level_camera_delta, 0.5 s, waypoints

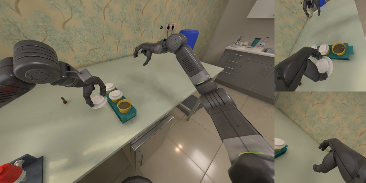R 19 204 559, -38 87 33, -66 -50 56, 62, tips 15 9 125, 23 85 126, 6 85 125, -10 40 66, -21 39 60. L -173 276 292, 0 100 0, -30 -1 -95, 58, tips 15 -9 124, 24 -81 126, 6 -84 125, -10 -42 57, -22 -41 52. Base. Head -8 38. Camera 1431, 0 63 77, 100 0 0

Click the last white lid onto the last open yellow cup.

R501501500500500500500t500499500i500500500m500500500r500499500l501500500 L609480532500530500485t500493500i500503500m500504500r500501500l500500500 B500500500 E501500
